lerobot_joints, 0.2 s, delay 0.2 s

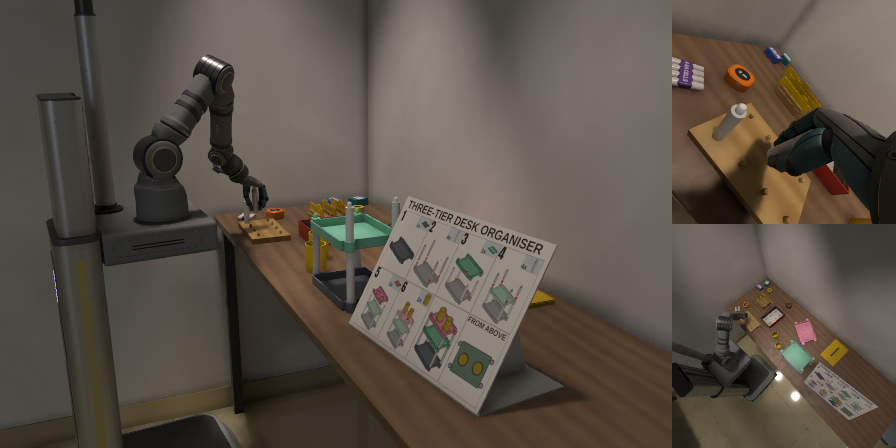R joints -6 36 42 123 76 -43 -55, 401 262 87, 2 2 -100, 100 7 2, 11, tips 13 27 105, 17 51 106, 3 50 105. Torso joints 571. Base. Camera -263 -1694 580, 42 87 -26, 90 -44 -2
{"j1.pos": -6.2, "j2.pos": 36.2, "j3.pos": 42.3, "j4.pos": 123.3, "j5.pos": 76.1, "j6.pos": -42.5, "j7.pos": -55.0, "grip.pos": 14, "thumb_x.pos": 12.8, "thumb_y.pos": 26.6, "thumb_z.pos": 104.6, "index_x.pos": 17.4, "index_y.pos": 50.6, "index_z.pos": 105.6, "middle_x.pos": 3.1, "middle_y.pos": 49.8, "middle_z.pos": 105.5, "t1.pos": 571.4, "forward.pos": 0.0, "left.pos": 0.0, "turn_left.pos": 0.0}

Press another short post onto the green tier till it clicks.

{"j1.pos": 6.8, "j2.pos": 25.5, "j3.pos": 38.8, "j4.pos": 129.9, "j5.pos": 62.3, "j6.pos": -37.6, "j7.pos": -39.4, "grip.pos": 0, "thumb_x.pos": 13.9, "thumb_y.pos": 38.1, "thumb_z.pos": 101.4, "index_x.pos": 17.7, "index_y.pos": 44.0, "index_z.pos": 102.7, "middle_x.pos": 3.4, "middle_y.pos": 46.0, "middle_z.pos": 104.0, "t1.pos": 571.5, "forward.pos": 0.0, "left.pos": 0.0, "turn_left.pos": 0.0}
